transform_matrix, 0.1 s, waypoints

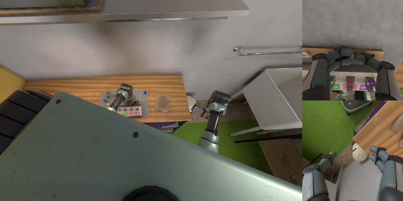R 453 -206 163, 0 0 -100, 32 95 0, 80, tips 0 -49 146, 12 48 146, -12 48 146. L 394 317 23, 0 0 -100, 42 -91 0, 3, tips 0 12 129, 12 -8 130, -12 -8 130. Base. Head 22 64. Camera 109 23 865, 40 16 -90, 37 -93 0
right matrix: -0.948 0.318 0.000 0.453 0.318 0.948 0.004 -0.206 0.001 0.004 -1.000 0.163; gripper: 0.080; thumb: 0.000 -0.049 0.146; index: 0.012 0.048 0.146; middle: -0.012 0.048 0.146
left matrix: 0.906 0.423 0.001 0.394 0.423 -0.906 -0.001 0.317 0.000 0.001 -1.000 0.023; gripper: 0.003; thumb: 0.000 0.012 0.129; index: 0.012 -0.008 0.130; middle: -0.012 -0.008 0.130
base: 0.000 0.000 0.000
head: 0.382 1.124

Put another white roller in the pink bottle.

right matrix: -0.944 0.329 -0.003 0.453 0.329 0.944 0.006 -0.206 0.004 0.004 -1.000 0.163; middle: -0.012 0.049 0.146
left matrix: 0.907 0.420 0.005 0.394 0.420 -0.907 0.001 0.318 0.005 0.001 -1.000 0.023; gripper: 0.000; thumb: 0.000 0.010 0.128; index: 0.012 -0.006 0.129; middle: -0.012 -0.006 0.129
head: 0.381 1.124
